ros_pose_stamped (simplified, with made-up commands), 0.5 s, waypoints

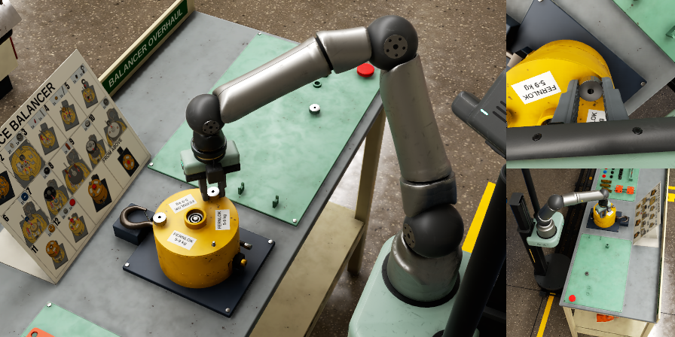R 483 92 1068, 0 0 -100, -75 -66 0, 25. Camera -29 951 2236, 29 -60 -74, -91 -42 -1
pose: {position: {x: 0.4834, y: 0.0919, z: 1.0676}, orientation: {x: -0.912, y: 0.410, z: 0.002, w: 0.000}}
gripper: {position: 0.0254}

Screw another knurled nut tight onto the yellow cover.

pose: {position: {x: 0.4833, y: 0.0920, z: 1.0676}, orientation: {x: -0.814, y: 0.581, z: -0.002, w: 0.001}}
gripper: {position: 0.0000}
